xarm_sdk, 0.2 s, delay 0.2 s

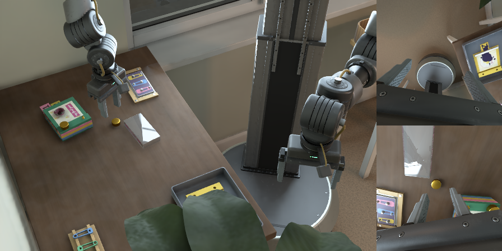R 255 -491 69, 0 0 -100, 90 -43 0, 44. L 508 65 179, 0 0 -100, 0 -100 0, 110. Base. Camera 1330 -50 1181, -68 -13 -72, -19 98 -1
right.set_servo_cartesian([255.0, -490.7, 68.7, 179.8, 0.1, 64.5])
right.set_gripper_position(343)
left.set_servo_cartesian([508.3, 64.6, 179.3, 180.0, 0.0, 0.0])
left.set_gripper_position(850)
base.move(0.0, 0.0, 0.0)

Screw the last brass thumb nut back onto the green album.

right.set_servo_cartesian([251.0, -482.9, 41.0, 179.9, 0.0, 90.2])
left.set_servo_cartesian([508.5, 64.5, 179.1, 180.0, 0.0, 0.0])
